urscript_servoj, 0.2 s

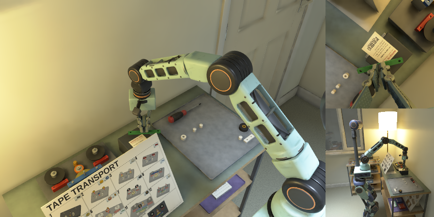R joints -7 47 3 74 -2 59 47, 629 96 141, 1 0 -100, 59 81 0, 6. Torso joints 373. Base. Camera -59 577 1056, 55 -46 -70, -65 -76 0
servoj([-0.1304, 0.8165, 0.0491, 1.2888, -0.0432, 1.0307, 0.8203])
rq_move(243)
set_torso([0.373])
set_base([0.000, 0.000, 0.0000])

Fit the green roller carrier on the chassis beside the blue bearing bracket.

servoj([-0.2010, 0.8359, 0.0741, 1.2442, -0.0601, 1.0563, 0.8062])
rq_move(255)
set_base([0.000, 0.000, -0.0001])
